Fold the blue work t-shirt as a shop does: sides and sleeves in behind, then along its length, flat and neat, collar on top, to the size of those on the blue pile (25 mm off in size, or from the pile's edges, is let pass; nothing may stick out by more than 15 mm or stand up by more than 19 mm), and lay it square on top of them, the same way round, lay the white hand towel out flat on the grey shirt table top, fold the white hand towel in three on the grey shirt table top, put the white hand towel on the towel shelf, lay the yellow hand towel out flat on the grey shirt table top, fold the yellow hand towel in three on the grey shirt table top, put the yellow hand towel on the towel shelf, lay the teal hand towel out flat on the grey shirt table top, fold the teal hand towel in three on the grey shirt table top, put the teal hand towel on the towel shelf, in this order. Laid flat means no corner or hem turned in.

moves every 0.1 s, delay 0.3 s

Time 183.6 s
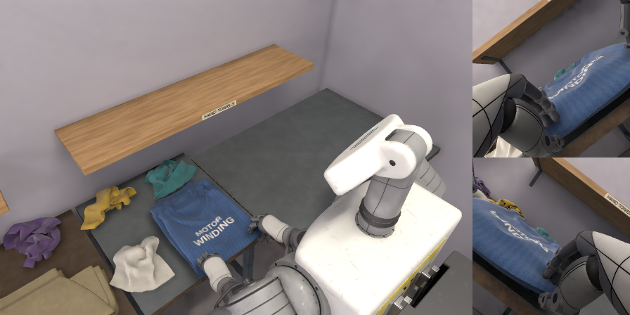C543 R519773445464587533437451561021t515532635i525568636m506569635r489569631e612713472 L481773412474588541546548425021t516468634i525431636m507431635r488430631e443722314

R505491493498500498500t499496500i500504500m500504500r500504500e498496503 L504490492498500499500t499504500i500496500m500496500r500496500
R505488494498500498500t500499500i500501500m500501500r500501500e500495504 L504486492497500498500t500502500i500499500m500498500r500499500
R504484496497500496500t499496500i500504500m500504500r500504500e500492505 L503482495496500497500t499505500i500495500m500496500r500496500
R502477499496500495500t500499500i500501500m500501500r500501500e499488508 L501477499495500497500t500501500i500499500m500499500r500499500
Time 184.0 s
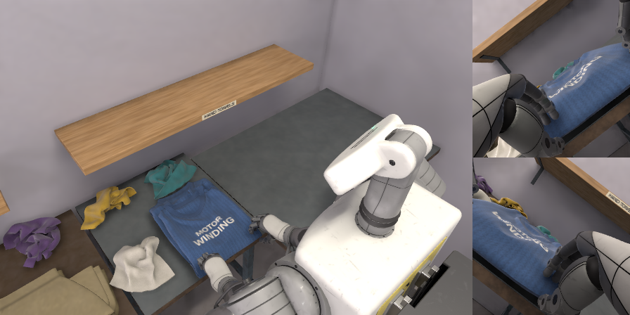C543 R520771443466589531436454562028t515529635i525572635m506573635r489573631e612712473 L483772410476589539546546424029t515472634i525427635m507427635r488426631e442721313

R499469503494501494500t499496500i500504500m500504500r500504500e497481513 L498469503493500496500t499504500i500496500m500496500r500496500
R496465506493501493500t500499500i500501500m500501500r500501500e494477516 L495465506492499495500t500501500i500499500m500498500r500498500
R493468508493500493500t499496500i500504500m500504500r500504500e492475516 L493467509491500495500t499505500i500495500m500495500r500495500
R491476510494500493500t500499500i500501500m500501500r500501500e492476514 L491475512492500495500t500501500i500499500m500499500r500499500
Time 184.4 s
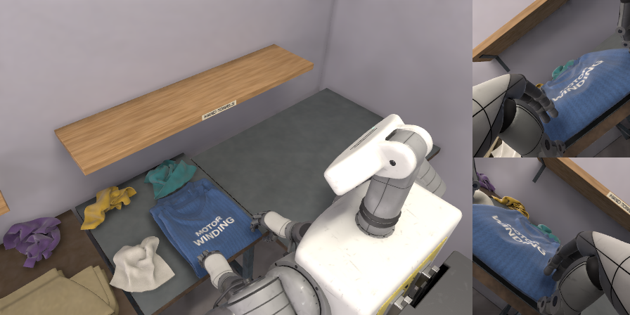C543 R522764442471592527434461564034t514526635i525576635m507576635r489576631e612708476 L483764408480592533548539421036t514475634i525423636m507423635r488423631e439718315

R490485512494500494500t499496500i500504500m500504500r500504500e492478512 L490485514493500495500t499504500i500496500m500496500r501496500
R488492515495500494500t500499500i500501500m500501500r500501500 L487494516493499496500t500501500i500499500m500499500r501499500
R485497518495501495500t499496500i500504500m500503500r500504500 L483498519493499496500t499505500i500496500m500496500r500496500
R481499521495501495500t500499500i500501500m500501500r500501500 L479497523494499496500t500501500i500499500m500499500r500499500e489481516
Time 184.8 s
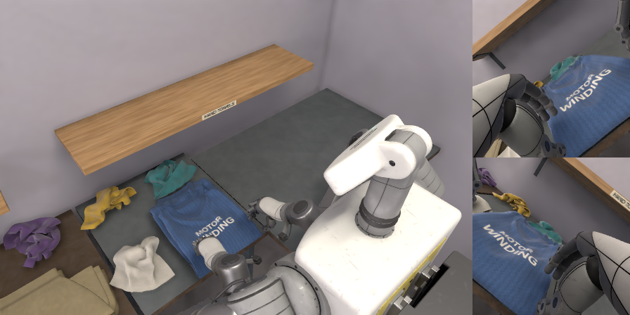C543 R519753446481597517431474568040t514523635i525579635m507579635r489580631e609698482 L480752412487597522551526418043t514479634i525420636m507419635r488419632e434711321

R479500523495501495500t499496500i500504500m500504500r500504500 L476497526494499496500t499504500i500496500m500496500r500496500e489479518
R478499526495501495500t500499500i500501500m500501500r500501500 L475497529495499497500t500501500i500499500m500499500r500499500e490480519
R478497528495501495500t499496499i500504500m500504500r500503500 L474498531495499496500t500503500i500497500m500497500r500497500e492481520
R477496529495501495500t500499500i500501500m500501500r500501500 L473498531494499496500m500499500
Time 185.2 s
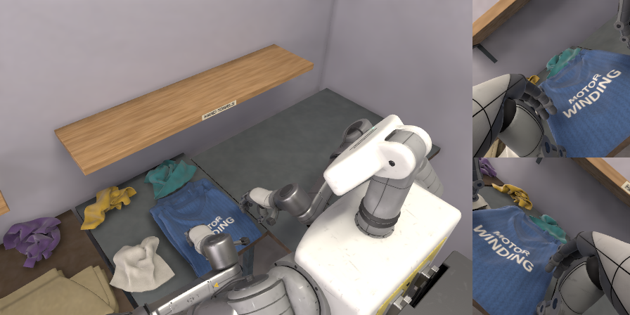C543 R512752453489599510430485570046t513520635i525582636m507582635r489583631e605691485 L473752421493599512553514416050t513482634i525417636m507416635r489416631e430704328

R476496529495501495500t499497500i499503500m500503500r500503500e484480506 L471498532494499496500m500499500
R476498527495500496500i499501500m500501500r500502500e482482505 L471498532495500496500t500501500i500499500m500499500r500499500
R476497525495500496500t500498500i500502500m500502500r500502500 L472498531495500496500
R478497524496501495500 L474499529495499497500
